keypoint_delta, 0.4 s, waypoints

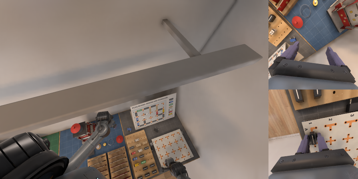R 272 980 -135, 0 100 0, -31 0 95, 30. L -194 832 152, 0 100 0, -84 0 54, 94. Base. Camera 1020, 0 87 49, 100 0 0

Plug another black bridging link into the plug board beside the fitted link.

R490475495500500500500500500 L500500500499500502499501502 B500500500
